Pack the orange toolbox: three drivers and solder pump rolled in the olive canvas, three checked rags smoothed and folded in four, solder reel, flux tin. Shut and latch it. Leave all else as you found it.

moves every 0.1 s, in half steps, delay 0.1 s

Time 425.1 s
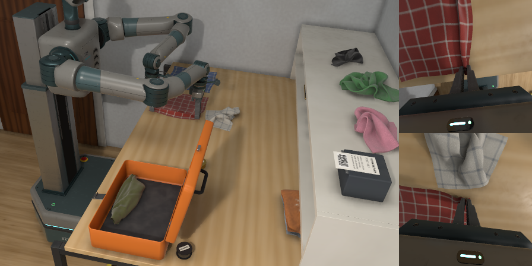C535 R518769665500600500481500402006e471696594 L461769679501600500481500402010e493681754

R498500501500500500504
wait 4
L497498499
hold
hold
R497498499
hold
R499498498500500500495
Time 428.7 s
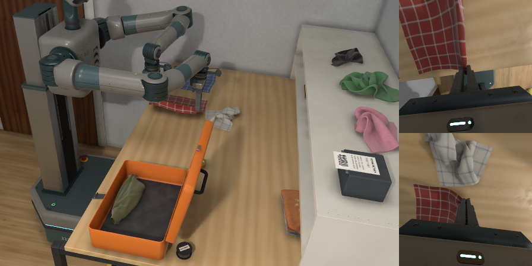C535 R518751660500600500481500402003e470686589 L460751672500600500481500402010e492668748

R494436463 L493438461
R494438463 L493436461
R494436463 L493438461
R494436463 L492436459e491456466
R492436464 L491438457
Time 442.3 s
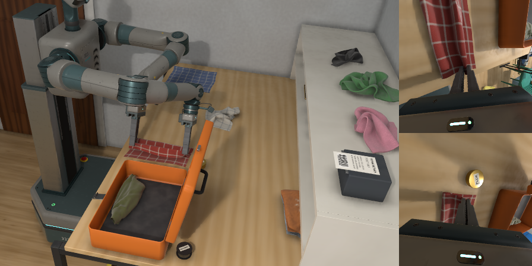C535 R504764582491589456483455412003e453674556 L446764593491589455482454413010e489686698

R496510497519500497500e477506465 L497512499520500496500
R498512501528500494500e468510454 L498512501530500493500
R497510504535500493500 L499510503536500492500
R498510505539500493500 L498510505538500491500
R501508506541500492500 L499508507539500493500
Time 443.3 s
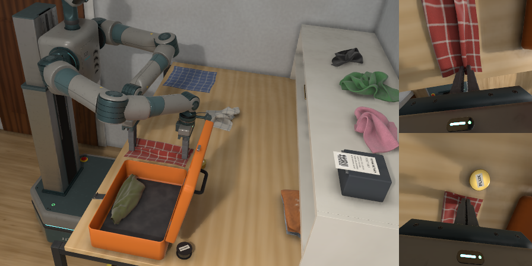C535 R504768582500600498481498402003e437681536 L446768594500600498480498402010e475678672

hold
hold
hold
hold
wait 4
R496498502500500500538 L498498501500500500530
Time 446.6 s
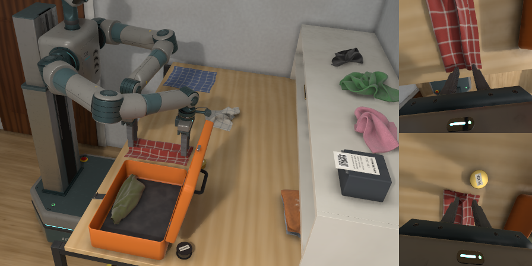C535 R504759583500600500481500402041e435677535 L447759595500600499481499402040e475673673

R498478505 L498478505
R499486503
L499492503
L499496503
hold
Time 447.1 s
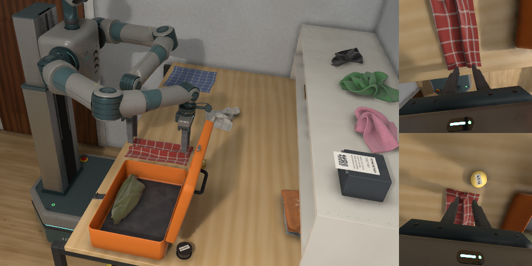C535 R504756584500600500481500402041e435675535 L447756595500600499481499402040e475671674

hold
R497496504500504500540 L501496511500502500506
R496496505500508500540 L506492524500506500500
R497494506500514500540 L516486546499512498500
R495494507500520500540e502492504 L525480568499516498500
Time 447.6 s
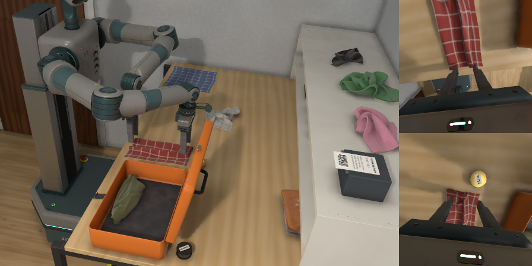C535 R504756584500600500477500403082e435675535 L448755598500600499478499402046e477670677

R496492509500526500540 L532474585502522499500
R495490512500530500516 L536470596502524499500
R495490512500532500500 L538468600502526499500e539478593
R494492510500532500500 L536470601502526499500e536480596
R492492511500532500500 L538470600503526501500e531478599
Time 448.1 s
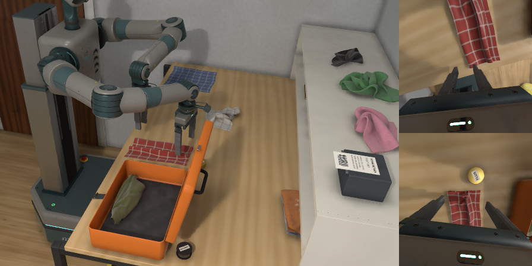C535 R503754586500600500456500410128e435673536 L456749618501600499461500408046e486665696

R492492511500532500500 L539470597503526501500e528486598
R489492513501532502500 L545472587503526501500e523490594
R487494514504534503500 L551474577502530499500
R482498517506536503500 L559478564502532499500
R478500519508538502500 L566480551500534500500
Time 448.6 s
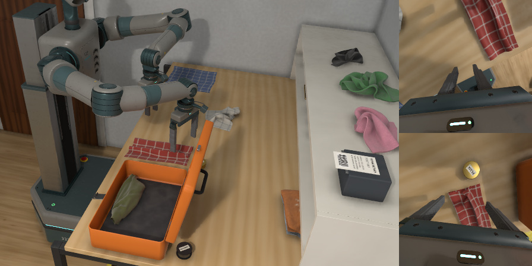C535 R501754588499600502435501424128e435672535 L466744636501600500442500418046e490662716

R474502519510540501500 L571482544501536502500
R474502519510540501500 L572482541501536502500
R474502519511540503500 L574480540502536499500
R475500520511540503500 L574480540501536497500
R474500519511540503500 L574482540501536497500
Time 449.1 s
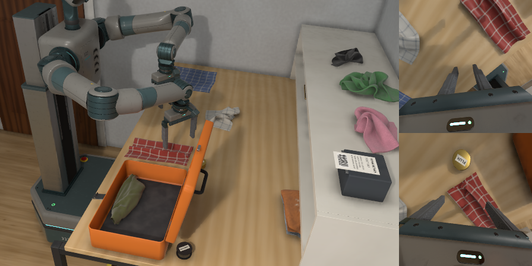C535 R495754592499599511413505450128e431674532 L484739646500600500421500439046e492664729

R474500519511540503500e484502488 L574482540500536500500
R474502519511540503500 L573482538500538500500
R475502520511540503500 L574482540500538500500e500504538
R475502520511540503500 L574482540501536497500
R472502520511538503500 L574480540501536497500
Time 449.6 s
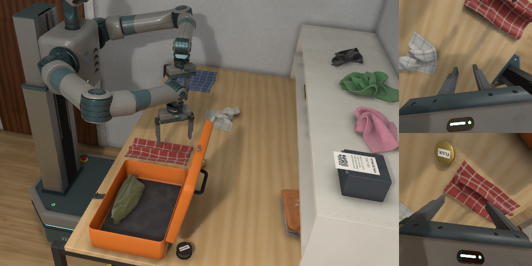C535 R490755596502598518402506479128e427675528 L500736654500600500407500464046e493665738

R474502519511538503500 L573482538499536498500
R474504519511536503500 L574482535500538500500
R475510516509534504500 L575486530500538500500
R475514513509530504500 L579488524502538499500
R477522512509526504500 L578490515501538497500
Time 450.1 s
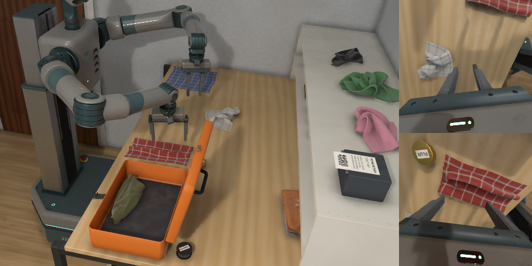C535 R485757599504597524400504503128e422677525 L515733660500600500401500489046e493668742

R476524511509522504500 L578490510499540498500e503508480
R478526510509518504500 L574492508499538498500e504506473
R480522509508516502500 L569494506499534498500e503506471
R484518509505512502500 L552496504501526497500
R489512506505508502500 L536496503501518497500
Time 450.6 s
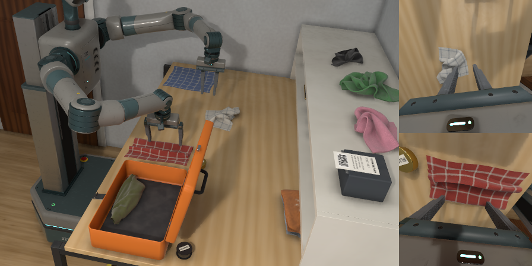C535 R481763601506595529402500518128e418681522 L531732661500600500401500515046e493669737

R494504506503504501500
L506498503499504498500
hold
hold
hold
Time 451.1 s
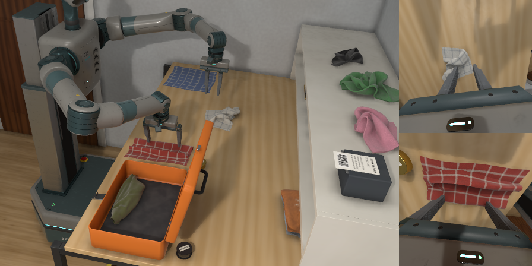C535 R480763601506595531402500519128e417682522 L534732661500600500402500520046e493669737

R500502500e507494505
R499506498e503498501
R499510498
R498514496
R498516492
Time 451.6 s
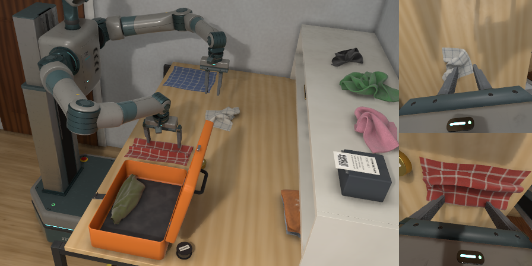C535 R480766601506595531402500519128e417681522 L534732661501600500402501520046e493669737

R497514486
R494508480
R493502474
R492498472
R491498471
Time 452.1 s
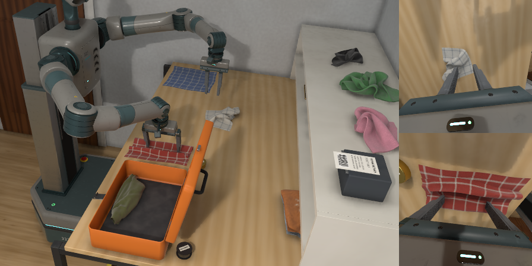C535 R480767596506595531402500519128e414683520 L534732661501600500402500520046e493669737

R491498471
R493498470
R493498470
R493498470
R491498471
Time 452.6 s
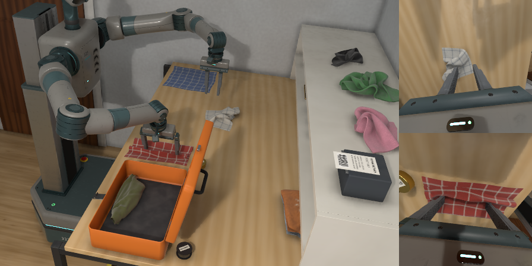C535 R478767589506595531402500519128e409684517 L534732661501600500402500520046e493669737

R493498470
R493498470
R493498470
R493498470e483496493
R493498470
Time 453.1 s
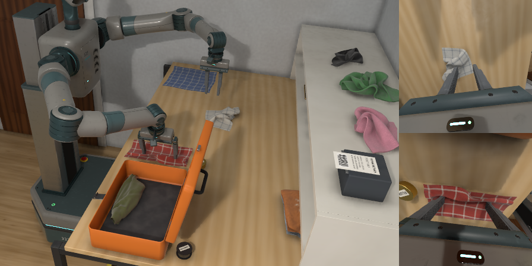C535 R477768582506595531402500519128e404684515 L534732661501600500402500520046e493669737

R493496470
R491498471
R493498470
R491496471
R493490474
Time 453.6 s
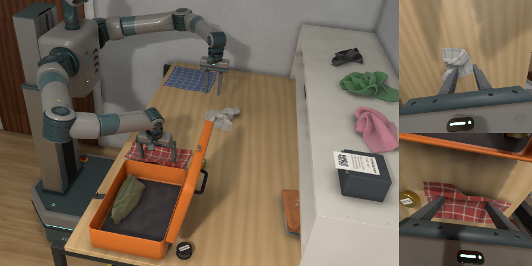C535 R475767574506595531402500519128e399684514 L534732661501600500402500520046e493669737

R492482477
R494474480
R496468484
R497470490
R498476492
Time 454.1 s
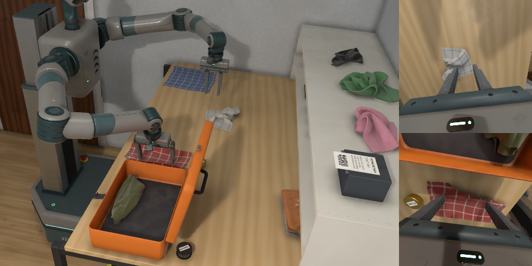C535 R475762570506595531402500519128e395683513 L534732661501600500402500520046e493669737

R496486497
R497492499
hold
hold
R502496504497496499460 L490498499500496500488
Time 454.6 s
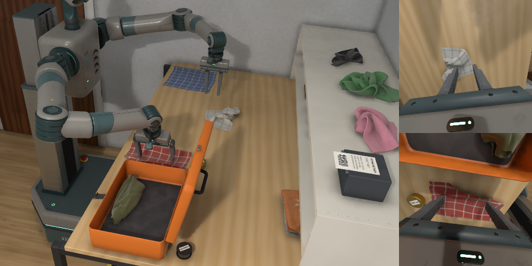C535 R474761570506595530402500519126e395683513 L534732661501600500402500520046e493669737

R506494506496492497460 L478500496500490500500
R511490512495484496460 L459504490500482500500
R517488516494478497460 L441508488500474500500
R522486520491470496468 L425510483500466500500
R525486521490466494500e552482520 L414512480498462501500e499494503
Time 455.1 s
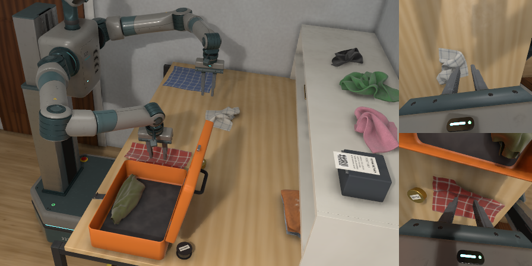C535 R478759572504596527400503504038e400682514 L523733658501600501400501502034e493669738

R526484523489464492500 L411512478498458501500
R526484523489464492500 L409512479499458503500
R526482523489464492500 L409512479499458503500
R527484522490464494500 L409512479499458503500
R527484522490464494500 L409512479500458500500
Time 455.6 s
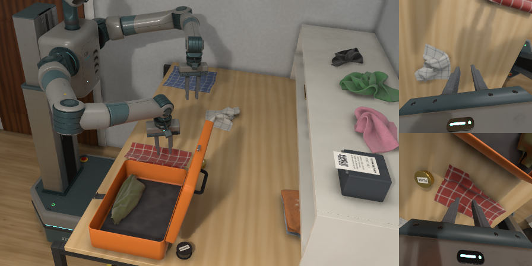C535 R483757576503598521402507479038e409678518 L506736654500600500403500474034e493667738

R528484523490464494500 L408512477500458500500
R526484523489464492500 L410514476499460503500e499492473
R527486522489464492500 L412514472499460503500
R525488521490462494500 L419516464499460503500
R525492521491462496500 L425518454500460500500
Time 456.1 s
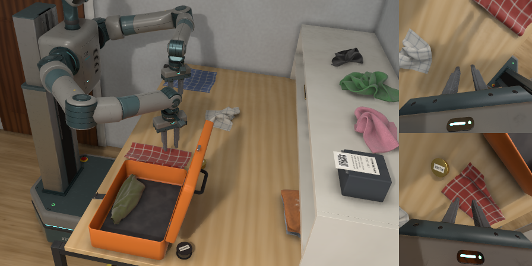C535 R490754581502599514412509453038e418676523 L487740647500600500416500446034e493665732

R524496519492460498500 L430520442500462500500
R525498516492460498500 L435522438498464501500
R525500516493460499500 L437522434498464501500
R526500518493460499500e540494528 L439524433498462501500
R526500518493460499500 L441522432500462500500
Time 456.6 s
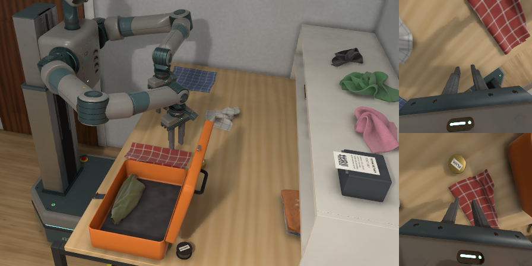C535 R495754584500600509431507428038e427675529 L473745633500600500435500424034e491666715

R523500517492458498500 L441522432500464500500e482506416
R523500517494458497500 L438522431498464501500e478504417
R523500517494460497500 L439522433498464501500
R525498516494460497500 L439522433498464501500
R525498516492460498500 L442522434498464501500
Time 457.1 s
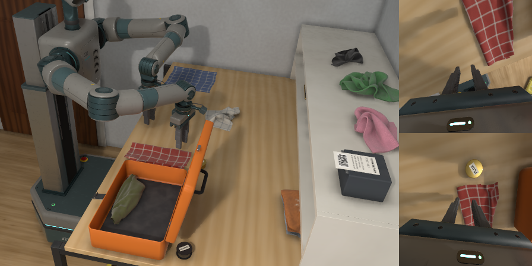C535 R501754588500600504459503409038e434675534 L459751617500600501461500408034e486666697

R523500517493462499500 L444522437500466500500
R519500515495466498500 L448520442499468498500
R514500513495474498500 L458514456499476498500
R509498509496482497500 L470508470497484499500
R506498506497490499500
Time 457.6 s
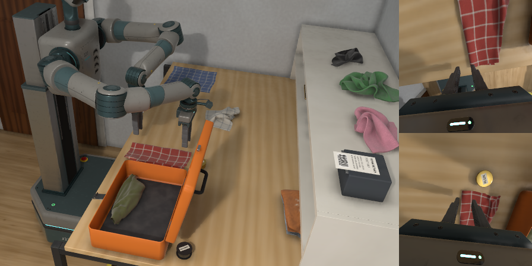C535 R505755590500600500479500402038e439675538 L450754606500600501479501402034e480668683

L494500497498496501500
hold
hold
hold
B500496500
B500484499
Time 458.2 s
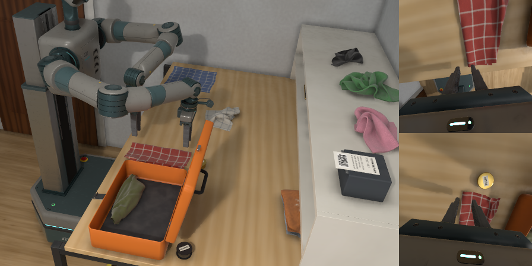C535 R505755590500600499481499402038e439675538 L449754605500600500481500402034e480669682

B500469498
B501456497
B501450497
B501452497
B500461498
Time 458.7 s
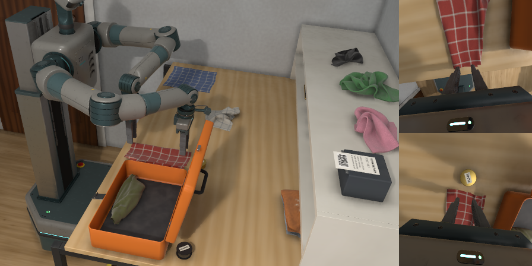C535 R501755566500600500480500402038e434675516 L445755582500600500480500402034e476669660

B500475499
hold
hold
hold
hold
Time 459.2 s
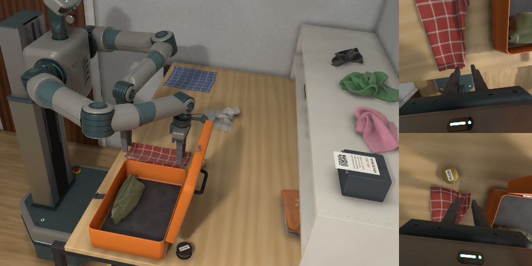C535 R500754562500600499480499402038e433675511 L444754578500600500480500402034e476669654

hold
hold
hold
hold
hold
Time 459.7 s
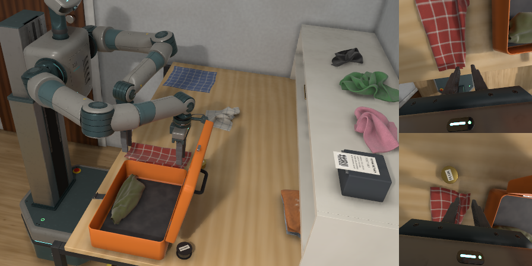C535 R500755561500600499480499402038e433675510 L443755577500600500480500402034e475669654

hold
hold
R498500501500500500497 L498502501500500500494
R497504504 L499506503
R497514504 L498514501
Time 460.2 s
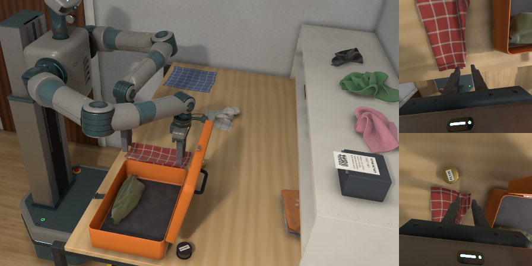C535 R500755561500600500480500402035e433675510 L443755577500600500480500402028e475669653

R498522505 L500522500
R498528505 L499528498
R498530505500498500500 L499532498499498498500
R496532505 L499532498
R496530505 L499530498
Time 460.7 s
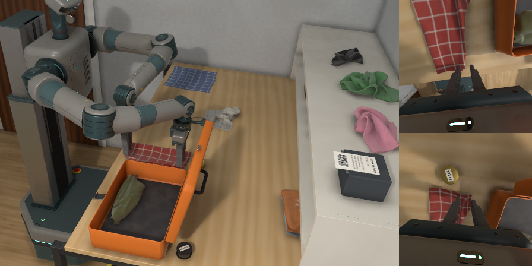C535 R499761562500600500480500402035e433678511 L444760576500600500480500402028e475673652

R497526504 L500526500
R499520503 L498520501
R499516503 L499516503
R499512503 L498512501
R497512504 L498510501
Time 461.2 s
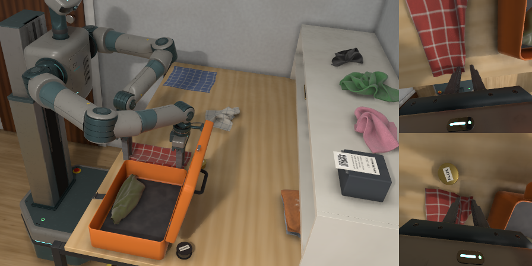C535 R499766562500600500481500402035e434681511 L444766576500600500480500402028e475676652

R499510503 L498510501
R499510503 L499510503
R498508501 L499508503
R498506501 L499506503
R498504501
